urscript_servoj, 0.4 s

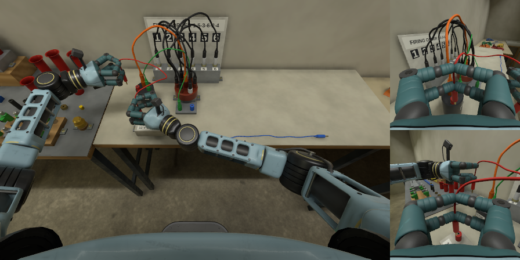R joints 42 12 -77 89 120 18 13, 498 200 164, 58 81 6, 82 -58 -1, 0, tips 19 -4 109, 19 7 109, -19 5 109, -19 -5 109. L joints 33 40 -18 68 129 -63 6, 623 243 204, 49 -87 -3, -87 -49 0, 0, tips 19 4 109, 19 -7 109, -19 -7 109, -19 4 109. Torso joints 736. Base. Head 0 57. Camera 125 2 573, 54 0 -84, 0 -100 0
servoj([0.7275, 0.2023, -1.3461, 1.5597, 2.0928, 0.3165, 0.2230]) # right
rq_move(255) # right
set_thumb([0.019, -0.004, 0.109]) # right
set_index([0.019, 0.007, 0.109]) # right
set_middle([-0.019, 0.005, 0.109]) # right
set_ring([-0.019, -0.005, 0.109]) # right
servoj([0.5730, 0.7059, -0.3160, 1.1858, 2.2554, -1.0916, 0.1047]) # left
rq_move(255) # left
set_thumb([0.019, 0.004, 0.109]) # left
set_index([0.019, -0.007, 0.109]) # left
set_middle([-0.019, -0.007, 0.109]) # left
set_ring([-0.019, 0.004, 0.109]) # left
set_torso([0.736])
set_base([0.000, 0.000, 0.0000])
set_head([0.0016, 0.9931])

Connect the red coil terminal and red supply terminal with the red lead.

servoj([0.7787, 0.1010, -1.4002, 1.4270, 2.2209, 0.4161, 0.1425]) # right
set_thumb([0.019, 0.003, 0.103]) # right
set_index([0.019, -0.004, 0.101]) # right
set_middle([-0.019, -0.005, 0.100]) # right
set_ring([-0.019, 0.005, 0.100]) # right
servoj([0.6219, 0.6111, -0.3345, 1.0700, 2.2384, -1.0906, 0.0282]) # left
set_thumb([0.019, -0.003, 0.103]) # left
set_index([0.019, 0.004, 0.100]) # left
set_middle([-0.019, 0.005, 0.100]) # left
set_ring([-0.019, -0.007, 0.100]) # left
set_base([0.000, 0.000, -0.0001])
set_head([-0.0005, 0.9931])
